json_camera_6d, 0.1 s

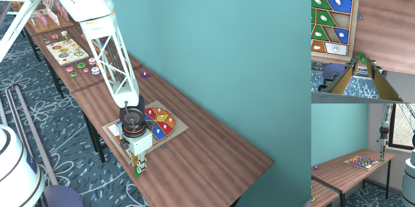R -78 274 920, 0 75 66, 61 52 -60, 30. Base. Camera 863, 0 -75 -66
{"arm": {"position": [-0.078, 0.274, 0.920], "rotation": [0.796, -0.399, 0.455, 0.605, 0.525, -0.599], "gripper": 0.030}, "base": [0.000, 0.000, 0.000]}

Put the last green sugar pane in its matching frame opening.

{"arm": {"position": [-0.078, 0.283, 0.928], "rotation": [0.796, -0.400, 0.454, 0.605, 0.523, -0.600], "gripper": 0.030}, "base": [0.000, 0.000, 0.000]}
